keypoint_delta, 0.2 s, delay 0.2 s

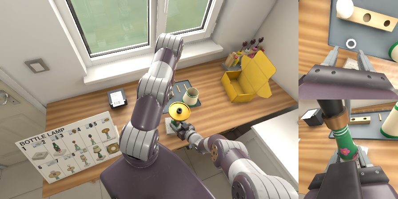R 165 834 382, -44 47 76, 87 1 50, 55. L 76 805 509, -9 100 2, 95 8 29, 59. Base. Head 50 56. Camera 905, 0 83 56, 100 0 0

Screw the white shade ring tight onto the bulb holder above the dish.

R500501500510498507489498494 L492536505521495493520506496 B500500500
